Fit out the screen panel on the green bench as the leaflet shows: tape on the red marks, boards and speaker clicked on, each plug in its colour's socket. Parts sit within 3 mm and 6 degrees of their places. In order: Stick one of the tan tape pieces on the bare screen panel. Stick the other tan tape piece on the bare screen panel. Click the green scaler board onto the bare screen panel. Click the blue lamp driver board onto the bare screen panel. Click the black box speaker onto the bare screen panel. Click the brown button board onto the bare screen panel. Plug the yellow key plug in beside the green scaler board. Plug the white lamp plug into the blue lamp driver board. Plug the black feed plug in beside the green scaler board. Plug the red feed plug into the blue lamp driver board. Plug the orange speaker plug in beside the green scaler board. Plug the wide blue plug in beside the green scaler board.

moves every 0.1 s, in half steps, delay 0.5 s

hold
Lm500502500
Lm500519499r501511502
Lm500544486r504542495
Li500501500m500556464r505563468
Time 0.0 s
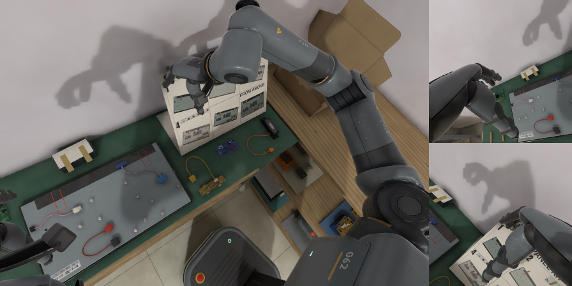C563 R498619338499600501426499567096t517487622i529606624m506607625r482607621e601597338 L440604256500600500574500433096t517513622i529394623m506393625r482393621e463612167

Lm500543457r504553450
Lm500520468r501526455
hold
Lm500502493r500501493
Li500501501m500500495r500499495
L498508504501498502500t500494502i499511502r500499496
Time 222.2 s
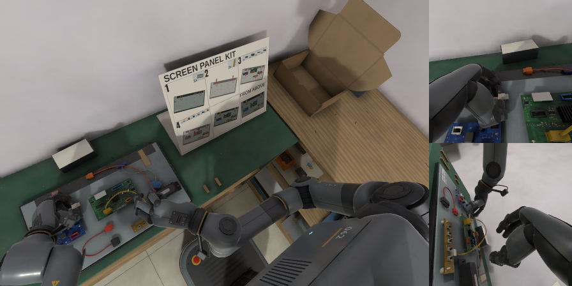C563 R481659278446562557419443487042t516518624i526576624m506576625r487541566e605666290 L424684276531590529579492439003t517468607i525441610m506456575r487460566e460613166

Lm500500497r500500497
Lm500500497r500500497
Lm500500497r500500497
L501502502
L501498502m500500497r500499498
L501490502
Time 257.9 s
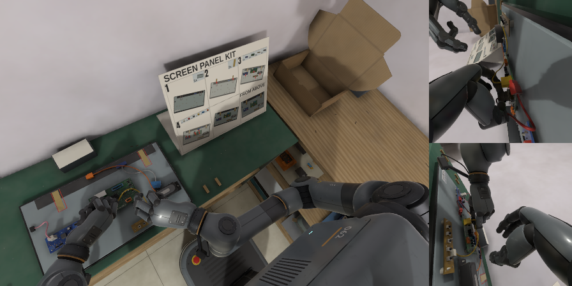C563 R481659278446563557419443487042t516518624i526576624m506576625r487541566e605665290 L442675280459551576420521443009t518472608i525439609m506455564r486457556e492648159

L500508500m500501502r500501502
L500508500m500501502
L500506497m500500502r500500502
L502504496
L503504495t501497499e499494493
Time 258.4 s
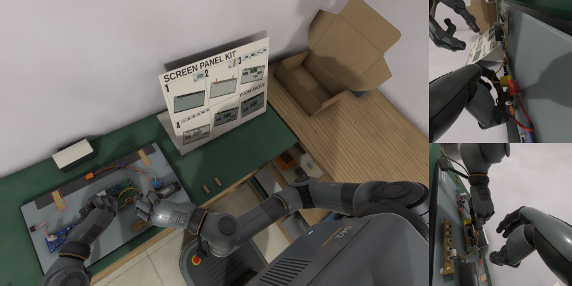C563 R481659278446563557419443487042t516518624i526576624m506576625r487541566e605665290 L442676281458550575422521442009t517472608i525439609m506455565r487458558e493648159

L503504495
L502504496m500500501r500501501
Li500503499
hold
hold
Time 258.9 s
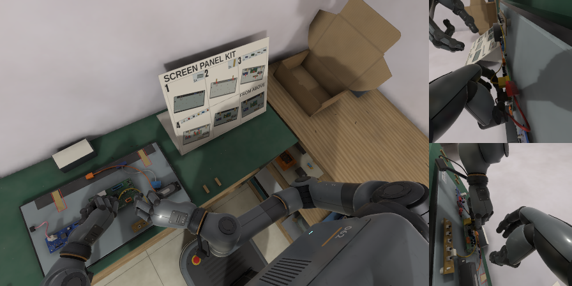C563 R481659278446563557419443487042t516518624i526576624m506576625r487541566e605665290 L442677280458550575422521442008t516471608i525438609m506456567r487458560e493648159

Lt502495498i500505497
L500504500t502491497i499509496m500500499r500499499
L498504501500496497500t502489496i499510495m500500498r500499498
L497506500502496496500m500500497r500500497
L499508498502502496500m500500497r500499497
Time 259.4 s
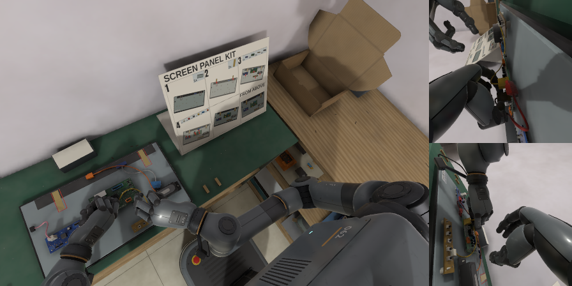C563 R481659278446562557419443487042t516518624i526576624m506576625r487541566e605665290 L442677280458550575422521442008t516471608i525438609m506456568r487459561e493648158

L500508497502506496500
L497508497502502496500m500499498
L496508498503496497500
hold
L499506498499500498500
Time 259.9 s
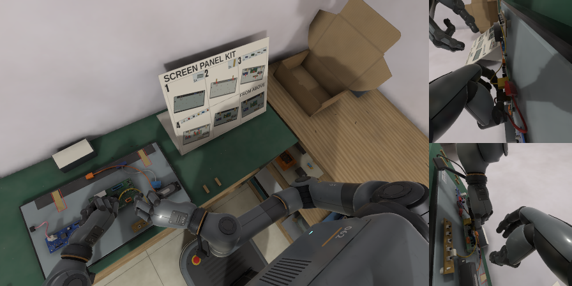C563 R481659278446562557419443487042t516518624i526576624m506576625r487541566e605665290 L442677280458551575422523441006t515470607i525439609m506456565r487458558e493648159

L499506498499502498500
hold
hold
L499506498502492496500t504490496i499511494r500500499
L497504500505486493500i499512494
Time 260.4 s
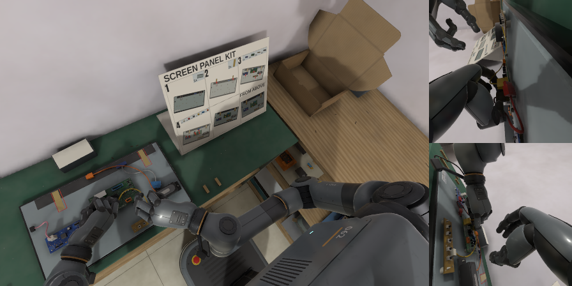C563 R481659278446562557419443487042t516518624i526576624m506576625r487541566e605665290 L442677280459550576423526442006t514469607i525438609m506455563r486457557e494649159

L497506500503486495500
L497510500
L499510498502500499500
L497510497502506496500
L497510497500504497500
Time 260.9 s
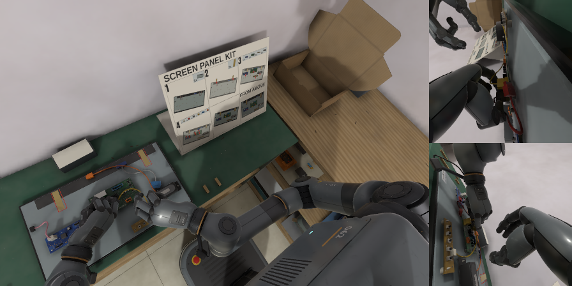C563 R481659278446562557419443487042t516518624i526576624m506576625r487541566e605665290 L442677280457550575427529439006t514469607i525439609m506455563r486457557e496650159

L497508500500498500500
hold
hold
L497510497502494499500t505488496i499514493
L499510496504492499500t506487495i499515492
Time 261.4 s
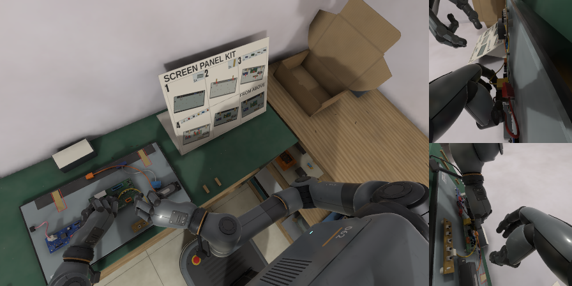C563 R481659278446562557419443487042t516518624i526576624m506576625r487541566e605665290 L442678280458550576428532439006t514468606i525438609m506455563r486457556e497651159

L499512496503502500500t506486495
L496512498503512500500
L496512498503508500500
L499512498502498499500
hold
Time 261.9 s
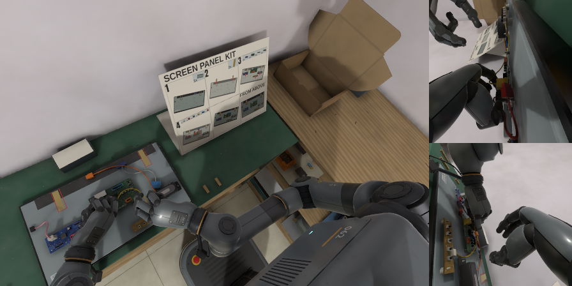C563 R481659278446562557419443487042t516518624i526576624m506576625r487541566e605665290 L442678280454548575430533436006t513468606i525439609m506455563r486457556e499651159

hold
hold
L497512497499494498500t506485494i498517490
L499514496500492497500
L497516497500502497500i499518490
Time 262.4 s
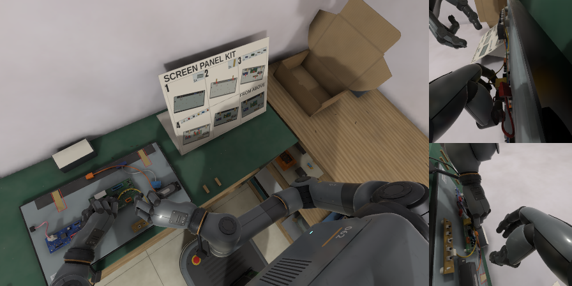C563 R481659278446562557419443487042t516518624i526576624m506576625r487541566e605665290 L442678280457547577428534439005t513468606i525438609m506455563r486457556e499652160

L496516498502512496500
hold
L497510497502498499500
L497510497500494500500
hold
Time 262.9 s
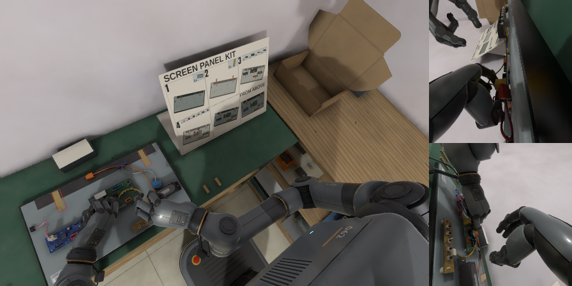C563 R481659278446562557419443487042t516518624i526576624m506576625r487541566e605665290 L442679280456547577430536438004t512467606i525438609m506455563r486457556e500653160

hold
L499502498491500511500e486484486
L500496500484500521500t507490496i499513493m500501502r500501502
L500492500487500519500t505500500i500502497m500502507r500501505
L500492500492500515500t504507501i501495500m500500508r500503507
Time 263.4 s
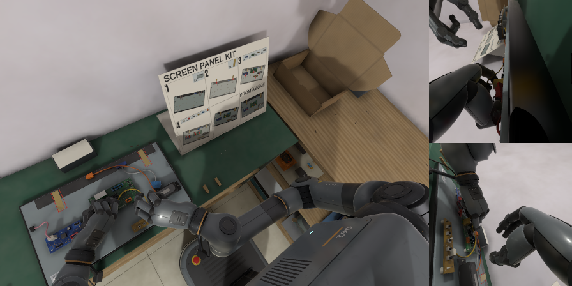C563 R481659278446562557419443487042t516518624i526576624m506576625r487541566e605665290 L442679280458546578430537440004t512467606i525438609m506455563r486457556e500654161

L500494500t503507501i501493500m500500509r500502507
Lt502507500i501494500r500500506
Li501495500r500500504
L500498500499500498500t500503500
L502490499493500495500i500501500
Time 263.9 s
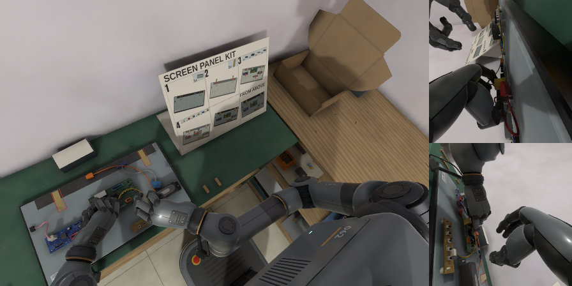C563 R481659278446563557419443487042t516518624i526576624m506576625r487541566e605666290 L442678280452548573426522437008t516471607i525437609m506456569r487459561e496649157

L503480495485500492500t500501501
L506474492478500487500t500500501e459456482
L509474489476500484500t500498500e456452485
L509478489474500482500
L507482489474500482500
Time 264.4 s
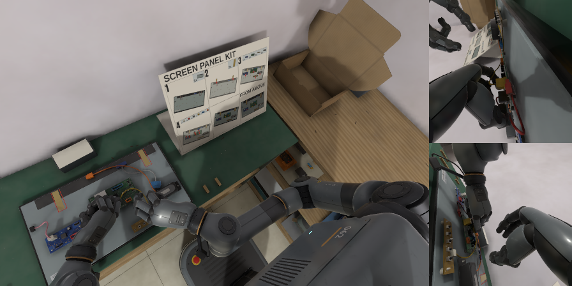C563 R481659278446563557419443487042t516518624i526576624m506576625r487541566e605666290 L442677279452550572426521436018t518477607i526430609m506456575r487460567e495647156

L506484492480500486500
L505490493487500490500
hold
L500498500499500498500
hold
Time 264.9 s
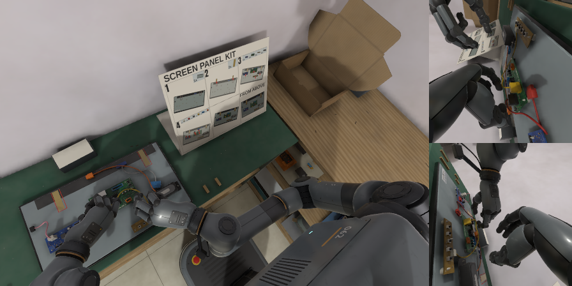C563 R481659278446562557419443487042t516518624i526576624m506576625r487541566e605665290 L444671276461571558429517432016t518476608i526432609m506456575r487460567e484636154

hold
L502498496495494494500t499503500i500497500
L502496493491486487500t500509501i501491500
L502496490489480481500t499512504i501488504
L502496487486478478500t500510504
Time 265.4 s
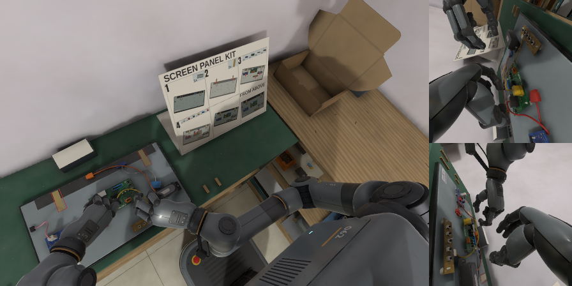C563 R481659278446563557419443487042t516518624i526576624m506576625r487541566e605665290 L445670275464576554430516431016t518476608i526432609m506456575r487460567e481634154

L503496485485478479500
L503494485483476477500
L501494486485476476500
L501496486485476476500
L501498486485476476500
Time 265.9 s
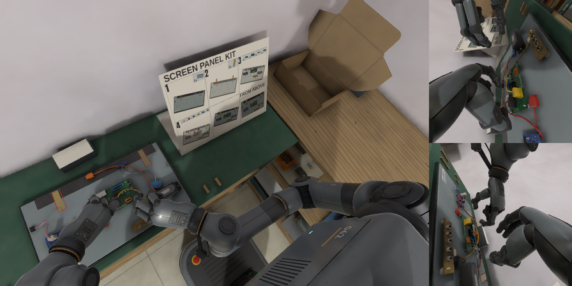C563 R481659278446563557419443487042t516518624i526576624m506576625r487541566e605665290 L446670273469585543442518421032t517486611i527421612m506456575r487460567e481632153

L500496487485476476500
L500498487485476476500
L498502488485478476500
L498504488483478477500
L497506490483476477500
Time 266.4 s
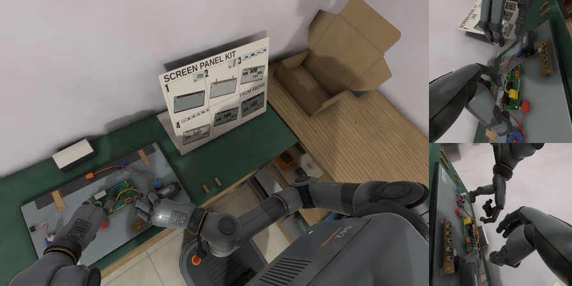C563 R481659278446563557419443487042t516518624i526576624m506576625r487541566e605665290 L446669268481595524466516407035t517489612i527420613m506456575r487460567e479630153

L497508490485476476500
L497510490486476478500
L495512491486476478500
L495512491485478476500
L495512491485478476500
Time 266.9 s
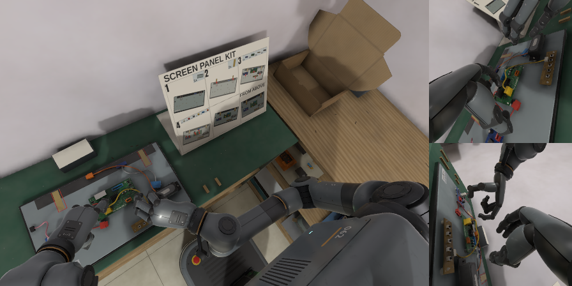C563 R481659278446563557419443487042t516518624i526576624m506576625r487541566e605665290 L446670264500600507491507401035t517489612i527420613m506456575r487460567e476628154

L496512493485478479500
L496510493489482483500
L498506494492488488500
hold
hold
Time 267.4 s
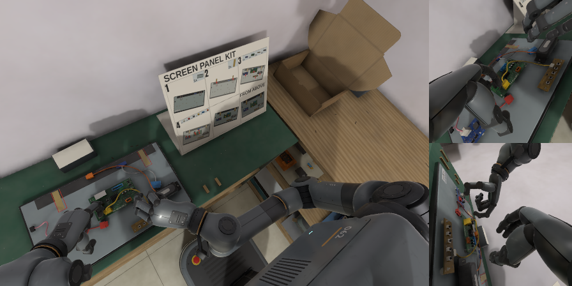C563 R481659278446563557419443487042t516518624i526576624m506576625r487541566e605665290 L446673261523597496513493401035t517489612i527420613m506456575r487460567e473628157

hold
L502502493501500502500t500505507i501494508
L501506486t500509511i501491512
L501508483504500502500t500509510
L501506486504498502500i500496505
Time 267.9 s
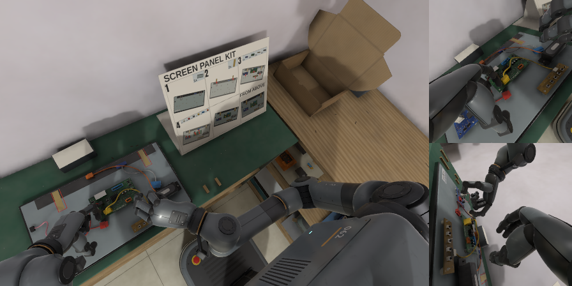C563 R481659278446563557419443487042t516518624i526576624m506576625r487541566e605665290 L446674260532594492522485404035t517489612i527420613m506456575r487460567e472627158

L501504492
L500502497501500502500i500499500
hold
hold
hold
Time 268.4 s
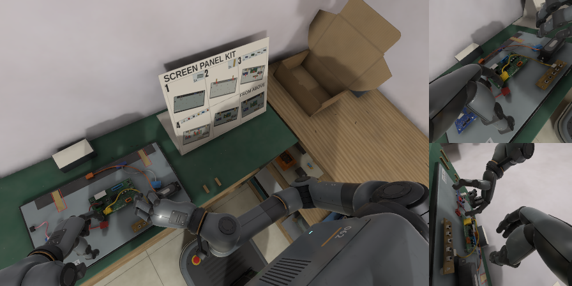C563 R481659278446563557419443487042t516518624i526576624m506576625r487541566e605665290 L446675257531595495523487403049t517498623i528410625m506456575r487460567e476628155

hold
L502504499
L504508499
L504510499
L503508497
L502506496
L503504495
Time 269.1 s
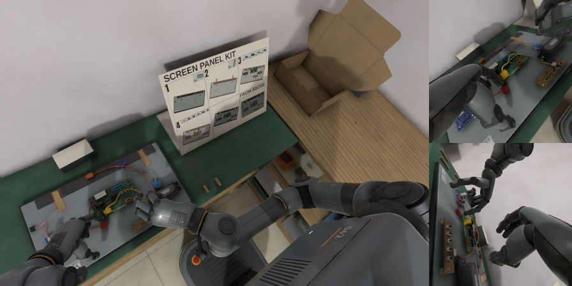C563 R481659278446563557419443487042t516518624i526576624m506576625r487541566e605665290 L446676256530595495523488403050t517498623i528409625m506456575r487460567e476628154

L506504492
L509506489
L512506487i500503501
L515506487
L515506487i500506501
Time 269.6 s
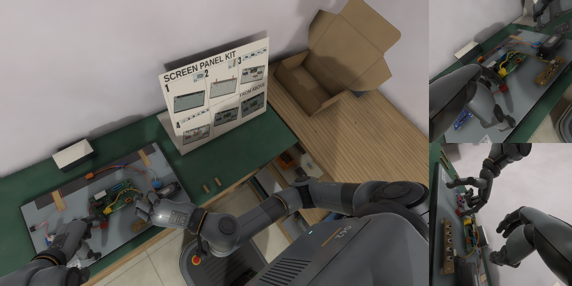C563 R481659278446563557419443487042t516518624i526576624m506576625r487541566e605665290 L447678256530595495523488403050t517498623i528408625m506456575r487460567e477628154

L515506487i499507501
L514506486i499508501
L512504487i499509501
hold
L502498499
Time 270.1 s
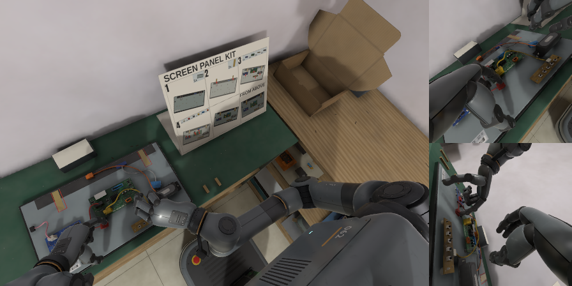C563 R481659278446562557419443487042t516518624i526576624m506576625r487541566e605665290 L449678253530595497523489403052t517498623i528404624m506456575r487460567e480628151

L498490501i500501500
L498480504i500499500
L498476504i500497500
L498478501i501496500
L500486500
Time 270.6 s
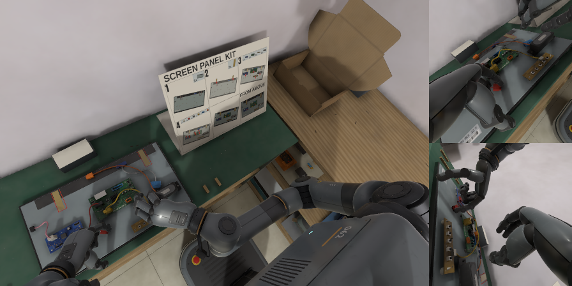C563 R481659278446562557419443487042t516518624i526576624m506576625r487541566e605665290 L452679251530595496523488403048t517498623i527413625m506456575r487460567e482628149

hold
hold
hold
L497502505500502497500t500496497i500503496
L495502510503504495500t500490489i499509488
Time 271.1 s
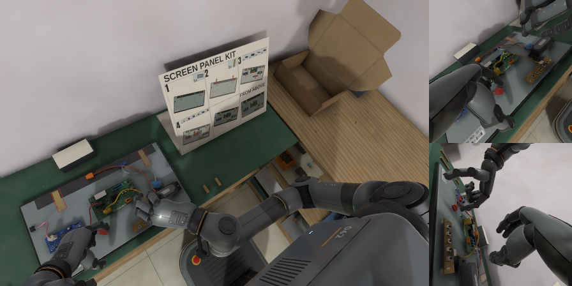C563 R481659278446562557419443487042t516518624i526576624m506576625r487541566e605665290 L451674251530595495523488403049t517499623i527410626m506456575r487460567e481627149

L493504511503506495500t500487485i499511484
L495504512503506495500t500489487i499510487
L493504511503506495500t500490493i499510494
L495506510503506495500t500490498i499510499
L495508510503504495500t500497499i499504499r500500499
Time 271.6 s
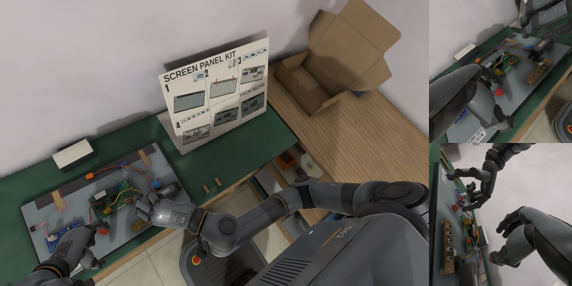C563 R481659278446562557419443487042t516518624i526576624m506576625r487541566e605665290 L451674252532595496521489403042t517494620i527415621m506456575r487460567e480627150

L495508510502504496500t500501500i500501500
L495508510502504496500t500499500i500502500
L495510510502504496500
L496510508502504496500t500496500r500500501
L496510508503504497500t501497499i500504499r500499500
